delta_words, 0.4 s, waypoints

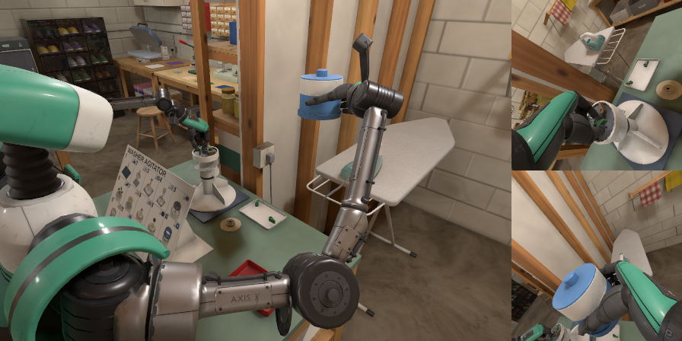R 172 215 726, -60 37 71, 76 1 64, 91, tips 15 -11 123, 20 96 126, 4 95 126, -13 93 122, -28 94 107. L -207 488 1016, -6 98 17, -95 0 -31, 0, tips 15 -36 125, 16 -58 126, 7 -44 67, -10 -41 60, -21 -40 55. Base. Camera 738, 0 50 87, 100 0 0

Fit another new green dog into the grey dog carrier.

R up 1 close 15t501535504i500480501m501488499r500497500l500501500 L down 7 near 4 tipaway 0t501495499i501506498m500500500r500500499l500500500
